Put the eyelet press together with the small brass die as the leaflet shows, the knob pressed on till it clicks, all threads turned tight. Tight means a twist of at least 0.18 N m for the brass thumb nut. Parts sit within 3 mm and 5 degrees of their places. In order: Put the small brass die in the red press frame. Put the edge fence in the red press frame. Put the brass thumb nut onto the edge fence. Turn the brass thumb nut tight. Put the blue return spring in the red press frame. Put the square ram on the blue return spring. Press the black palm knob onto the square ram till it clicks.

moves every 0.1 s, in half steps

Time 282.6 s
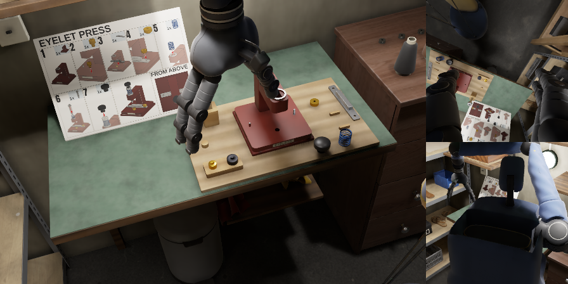C546 R495630388500600500420500440152t500408677i515590678m485590678e567539471

R503498500t500501500i500499500m500499500
R503500500t500509500i500491500m500491500
R504504499t500512500i500488500m500488500e506490497
R503504497t500511499i500489499m500489499e507488496
R504498499t500508499i500490499m500490499
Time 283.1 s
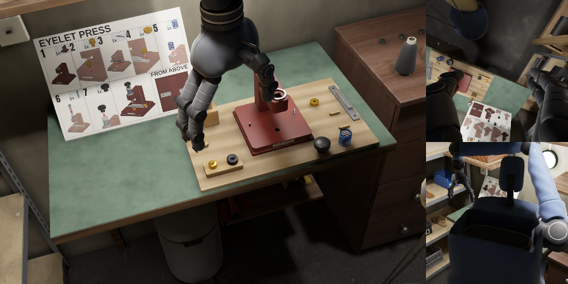C546 R495631388500600500420500440138t500419677i515579679m485579679e567539470

Rt500506500i500489500m500489500
Rt500506500i500488500m500488500
Rt500506500i500488500m500488500
Rt500507500i500488500m500488500
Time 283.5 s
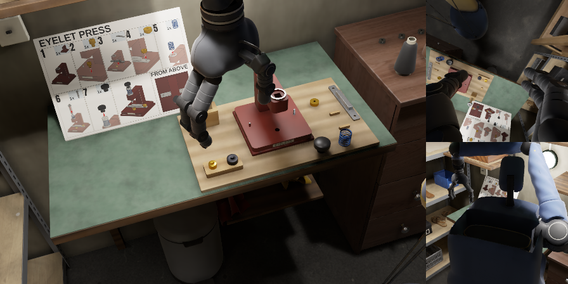C546 R496631388500600500420500440113t500428677i515564678m485564678e567539471

Rt500508500i500488500m500488500
Rt500509500i500488500m500488500
Rt500509500i500488500m500488500
Rt500509500i500488500m500488500
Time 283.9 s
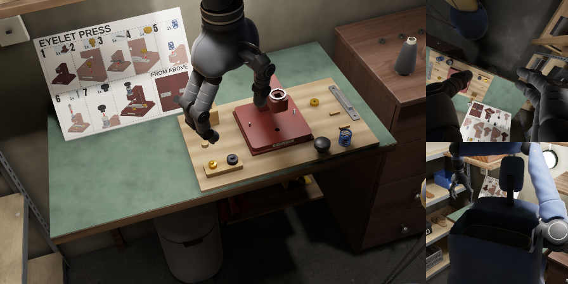C546 R496631388500600500420500440088t500439677i515549678m485549678e567539471

Rt500510500i500488500m500488500
Rt500510500i500488500m500488500
Rt500511500i500488500m500488500
Rt500512500i500488500m500488500
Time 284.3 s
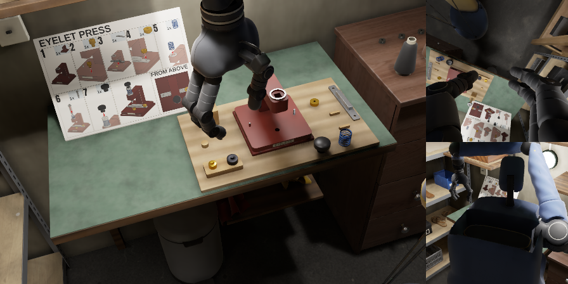C546 R496631388500600500420500440061t500451677i515535678m485535678e567539471

Rt500512500i500489500m500489500
Rt500512500i500495500m500495500
Rt500512500i500496500m500496500
Rt500513500
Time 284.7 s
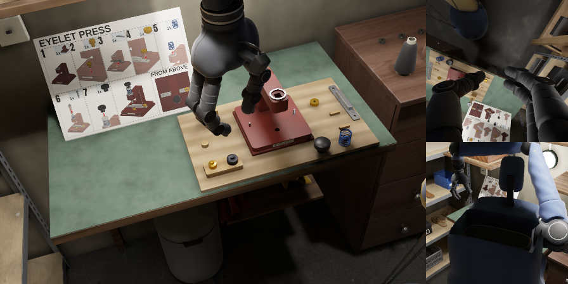C546 R496631388500600500420500440036t500466677i515525678m485525678e567539471

Rt500504499i500494499m500494499
Rt500502500i500499500m500499500
Rt500502500i500501500m500501500 B500501499
Rt500503500 B498505495
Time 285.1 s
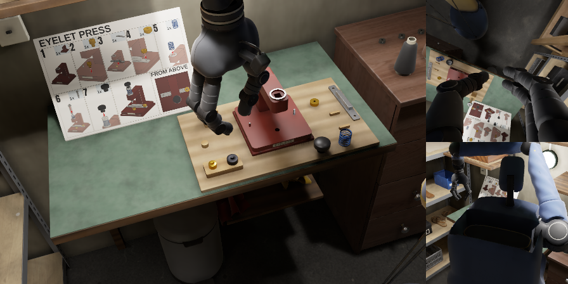C546 R496631388500600500420500440027t500472677i515522678m485522678e567539471

Ri500501500m500501500 B496513487
B493522478
B491530470
R496500493 B489538463
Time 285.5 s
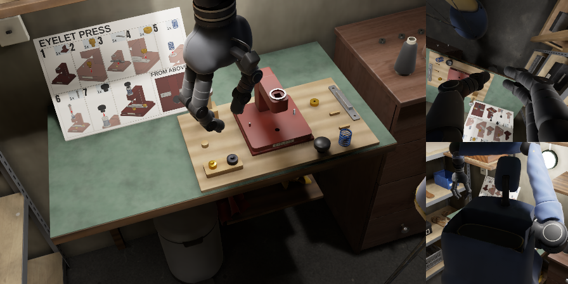C546 R492631390500600500417500445026t500474676i515523678m485523678e567539468

B487545457
B485551450
B484556444
B484561440
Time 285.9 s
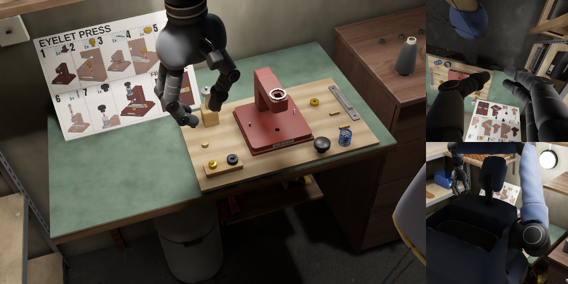C546 R481631394500600500410500457026t500474676i515523678m485523678e567539461

B483565438
B482567435
B482568434
B482568434
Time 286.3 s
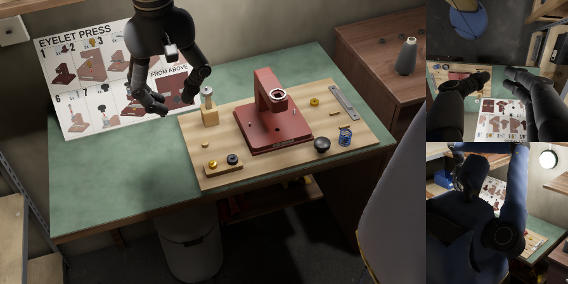C546 R468631402500600500403500474026t500474676i515523678m485523678e565539452

B482566435
B483563438
B484560442
B485555446
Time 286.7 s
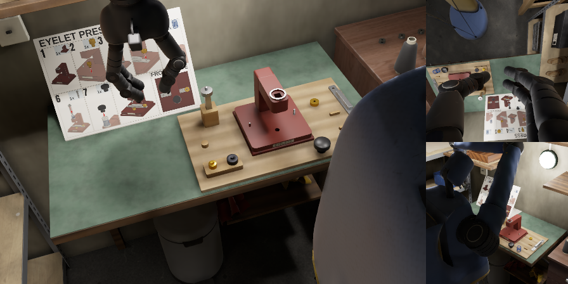C546 R457631412500600500400500492026t500474676i515523678m485523678e562539443

B486550451
B487543458
B489535466
B492528473
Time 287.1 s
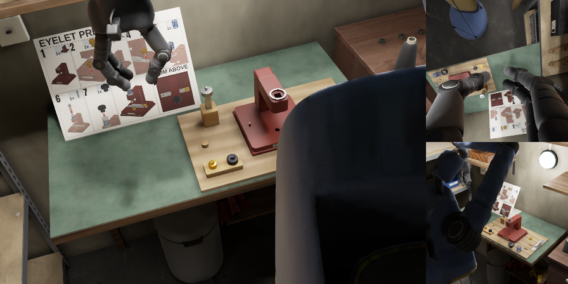C546 R451631419500600500400500504026t500474676i515523678m485523678e559539438

B495520481
B497511490
hold
hold
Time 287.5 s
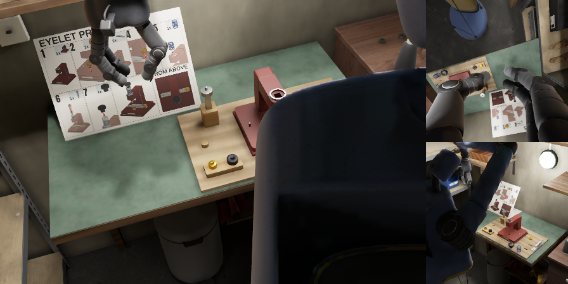C546 R449631423500600500400500509026t500474676i515523678m485523678e558539436

hold
hold
hold
hold
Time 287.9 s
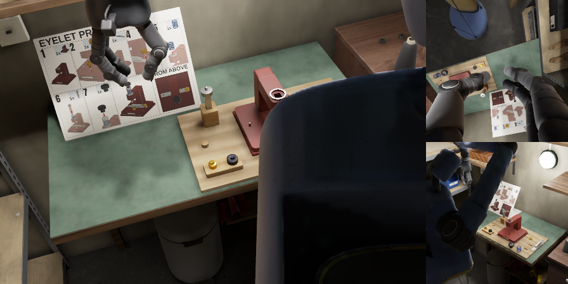C546 R449631422500600500400500508026t500474676i515523678m485523678e557539436

hold
hold
R503498497
R502506496e501510501
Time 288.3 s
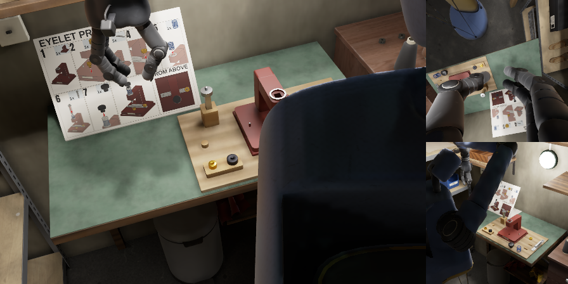C546 R449631423500600500400500508026t500474676i515523678m485523678e558539436

R500520497e501524501
R500536497e500540503
R501548499e501550507
R503548497e503548506
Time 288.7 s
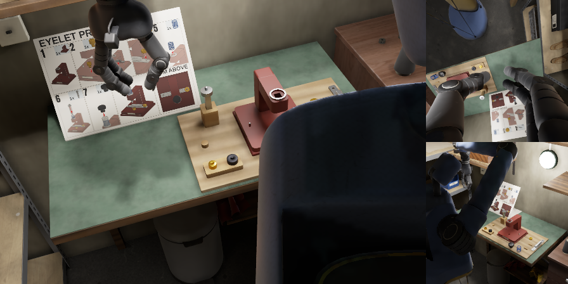C546 R449639423500600500400500508026t500474676i515523678m485523678e557546437

R503542497e501544501
R502540496e501544501
R502540496e501546501
R500542497e501546501
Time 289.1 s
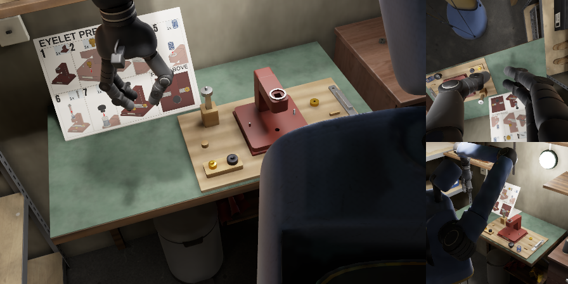C546 R449647422500600500400500508026t500474676i515523678m485523678e557555437

R501540499e501546501
R501536499e503542500
R502524496e503534497
hold
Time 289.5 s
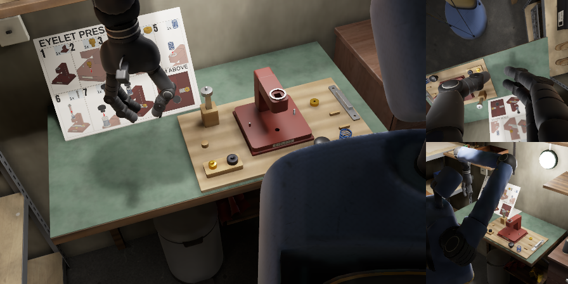C546 R449656423500600500400500508026t500474676i515523678m485523678e558563436

hold
R501498499
hold
hold
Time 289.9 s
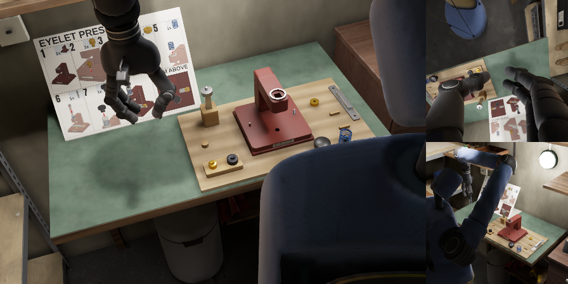C546 R449656422500600500400500508026t500474676i515523678m485523678e558564436

R507508502500502500500e507498502
R513520505500506500500e514496504
R522540512500512500500e525490504
R532558520500516500500e534484504
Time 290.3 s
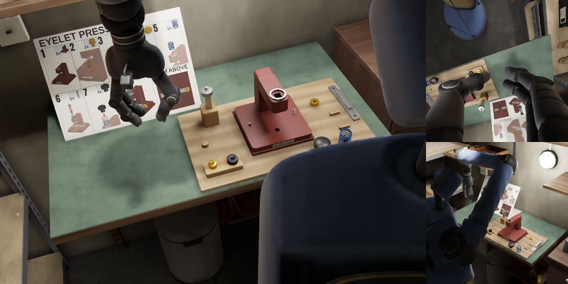C546 R452661424501600500401501513026t500474676i515523678m485523678e560563436

R541574525501520501500e538484506
R547584528501524501500e540508523
R548588529499524501500e539538543
R548588529499524501500
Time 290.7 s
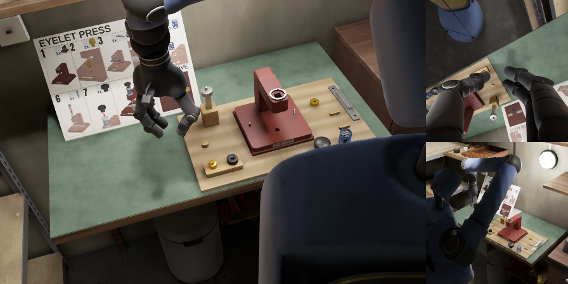C546 R459676429500600500404500526026t500474676i515523678m485523678e567564440

R548588532500524500500
R548588529500524500500
R545588526500524500500e532558541
R545588526503522500500
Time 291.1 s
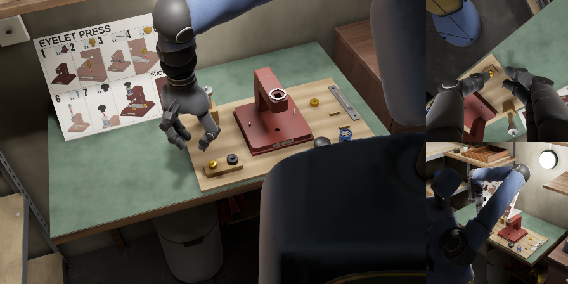C546 R470697437500600499411500545026t500474676i515523678m485523678e574576450

R543580526503520500500e531566540
R537568523500518500500e531570540
R527550518500514500500
R517530509500510500500
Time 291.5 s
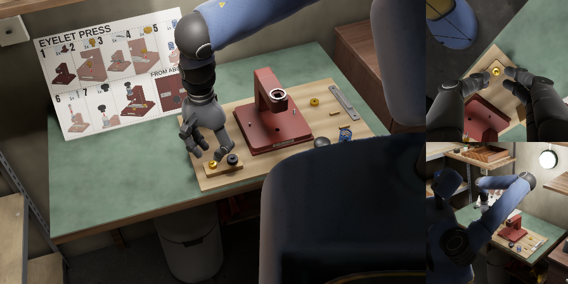C546 R478712442500600499417500556026t500474676i515523678m485523678e579589457

R507512502
hold
hold
hold
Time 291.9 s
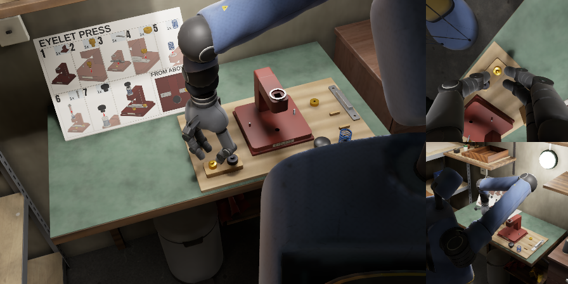C546 R479714443500600499418500558026t500474676i515523678m485523678e580590458

hold
hold
hold
R499496496
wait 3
R500506497
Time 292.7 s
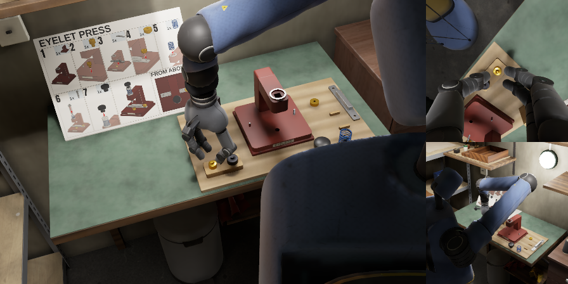C546 R479714443500600499418500558026t500474676i515523678m485523678e580590458

R500516494
R500530494
R499536496
R500532497
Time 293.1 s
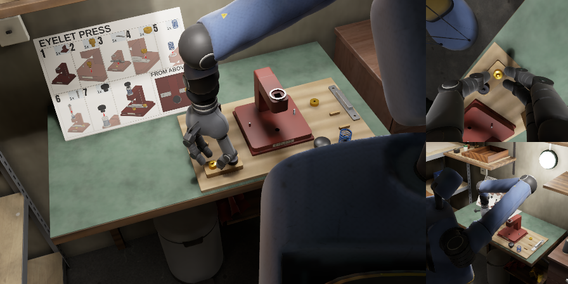C546 R479719442500600499418501558026t500474676i515523678m485523678e579594459

R500520497
hold
R500504497
hold
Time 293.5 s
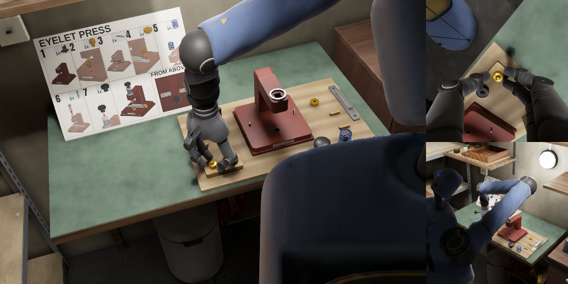C546 R479721442500600500418500558026t500475676i515523678m485523678e578596460

hold
Rm500500501
Rt500501501i500500501
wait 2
R501500499t500505500i500496500m500496500
R501498499t500506500i500494500m500494500
Rt500506500
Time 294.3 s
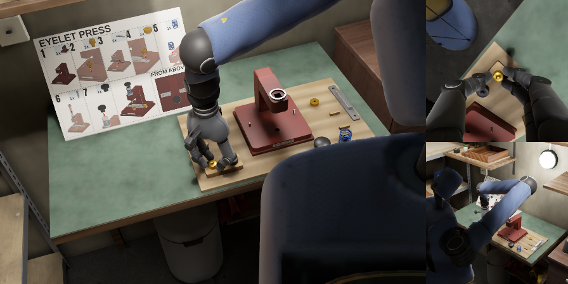C546 R479721442500600499418500558020t500478677i515520678m485521678e579595460

Rt500506500i500494500m500494500
Rt500506500i500494500m500494500
R499498499t500502500i500494500m500494500
R499498499t500504498i500497499m500498499
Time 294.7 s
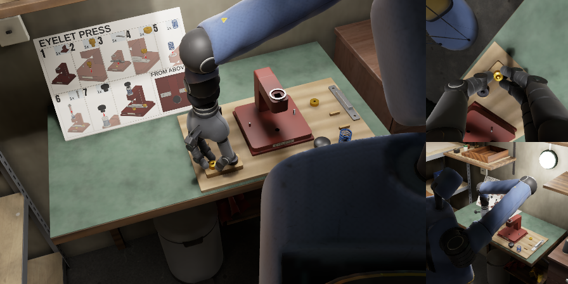C546 R479721442500600499418501558012t500481678i515515679m485515679e579595459

Rt500508496i500496497m500496497
Rt500512494i500494496m500494496
Ri500493497m500493497
Rt500510496m500492497
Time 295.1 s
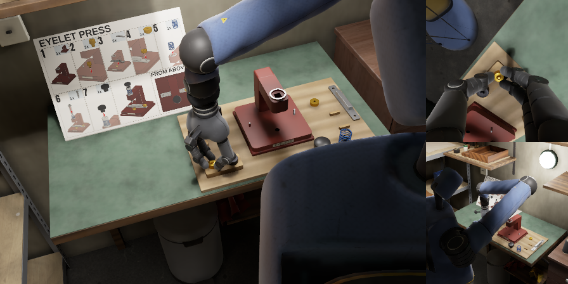C546 R479721442500600499418500558009t500484676i515516678m485516678e579595460

Rt500509497i500492497
hold
hold
R500486497
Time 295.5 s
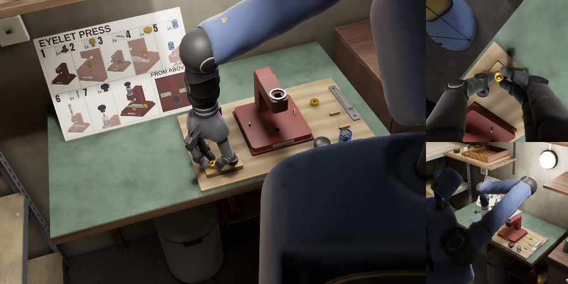C546 R479721442500600499418500558009t500484676i515515678m485516678e579595460

R500474497
R501462499e509470492
R504456499500496500500e510468491
R521454502500486500500
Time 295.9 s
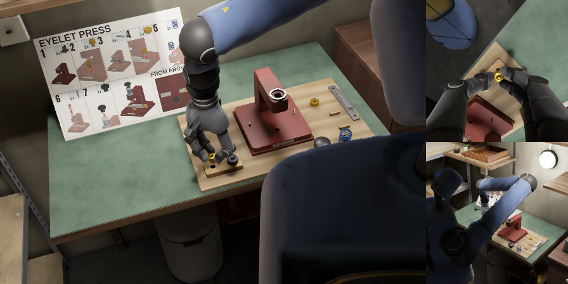C546 R480713442500600500417500556009t500484676i515515678m485516678e580590458

R544462506500476500500
R562470512500468500500
R570482512500464500500
R574496514500462500500e568478500
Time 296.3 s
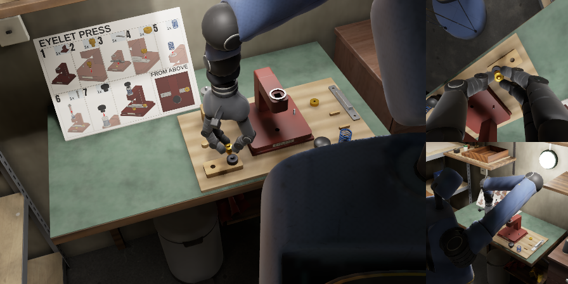C546 R493709445500600500406500535009t500484676i515515678m485516678e592584458

R577506517500462500500
R577508517500462500500
R577510517499462499500
R574506516500462497500e565490498
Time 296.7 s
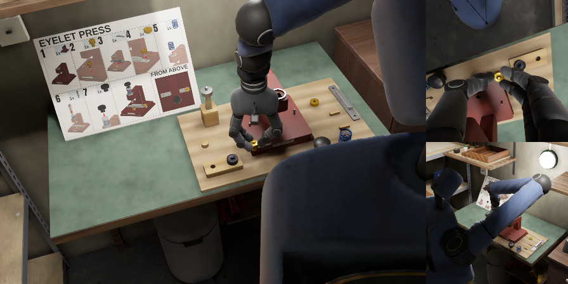C546 R509711449500600500400500507009t500484676i515515678m485516678e607581458

R573506515501462499500e564486493
R572502513500462500500e566486492
R569502513499464499500
R553500511499472499500
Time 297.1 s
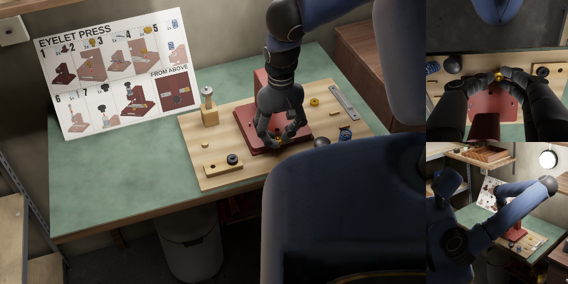C546 R524712452500600500402500481009t500484676i515515678m485516678e621578457

R535500509500480500500
R515498502
hold
R497496497500500497500
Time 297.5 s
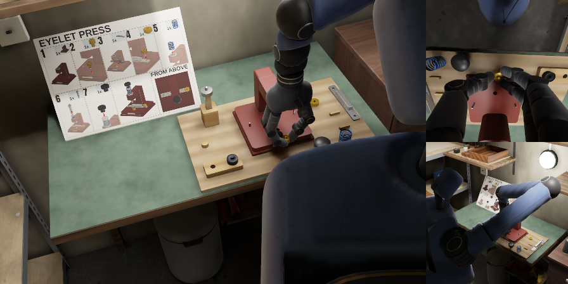C546 R528712453499600500403499475009t500484676i515515678m485516678e626578456

hold
R497498500
hold
hold
hold
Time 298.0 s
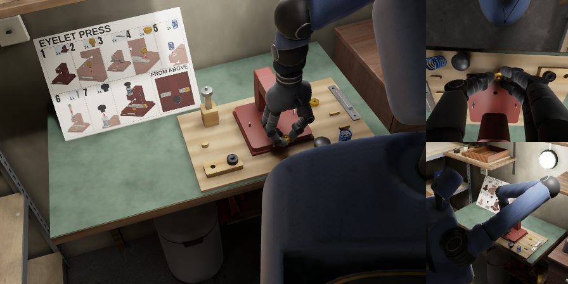C546 R527712453500600500403500475009t500484676i515515678m485516678e625578456

hold
hold
R497498497
hold
R496498498
R496498498
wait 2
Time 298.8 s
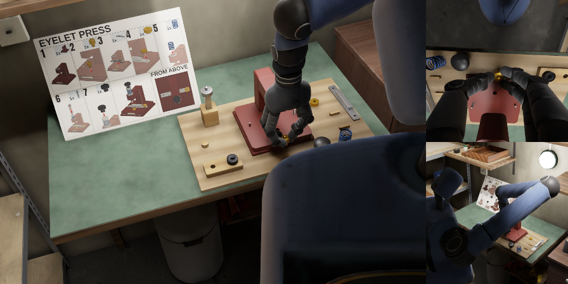C546 R527712453500600500403500475009t500484676i515515678m485516678e625578456

R497498506
R495500518
R491502541500498500500
R489504556e491506502
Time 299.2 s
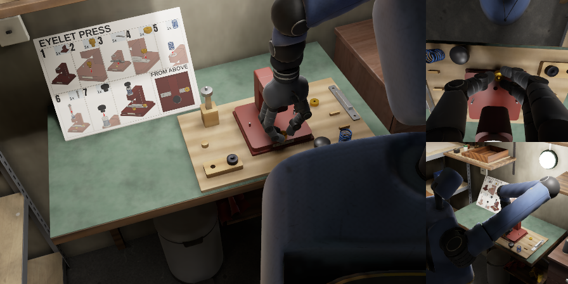C546 R526712457500600499403500474009t500484676i515515678m485516678e624579457

R487504560
R487502555
R489500542503498500500
R492500526
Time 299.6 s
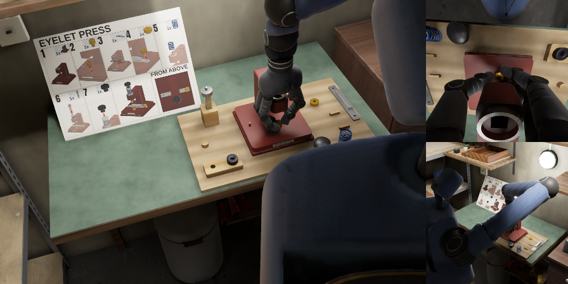C546 R524713470500600500404500473009t500484676i515515678m485516678e622580457

R494500511
hold
R499498499
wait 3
R499500499
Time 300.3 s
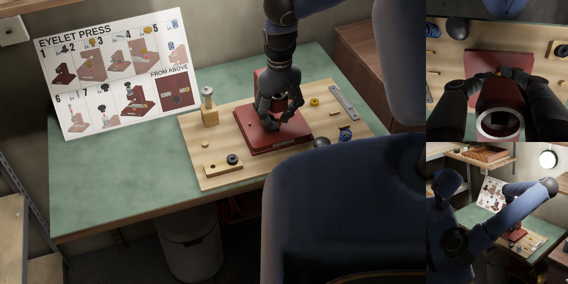C546 R524714471500600500404500473009t500484676i515515678m485516678e621580457

R499502499
R499506499
R499508499
R499508499
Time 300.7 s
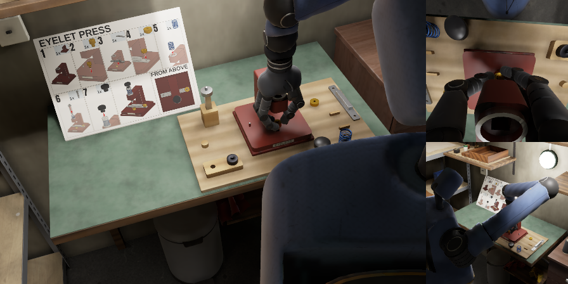C546 R524715471500600500404500473009t500484676i515515678m485516678e621581458

R497506497
R497504497
hold
hold
